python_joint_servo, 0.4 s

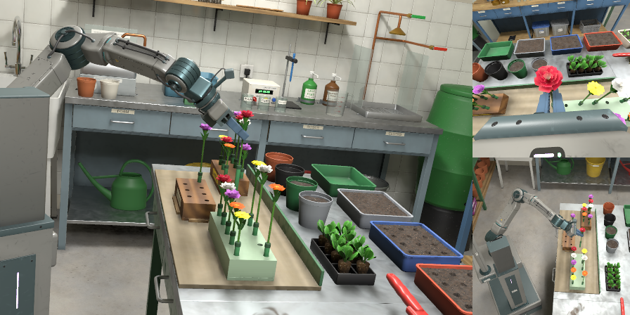R joints 65 49 -89 99 92 50 120, -260 -569 275, -38 -68 -63, -87 49 0, 5. Torso joints 509. Base. Camera -1358 470 637, 70 -66 -27, -65 -75 13
arm.servo_j([1.133, 0.851, -1.556, 1.720, 1.602, 0.865, 2.100])
arm.gripper.move(0.005)
torso.move(0.509)
base.move(0.000, 0.000, 0.000)

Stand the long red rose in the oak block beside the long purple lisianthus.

arm.servo_j([0.855, 0.893, -1.664, 1.824, 1.548, 0.802, 2.250])
arm.gripper.move(0.007)
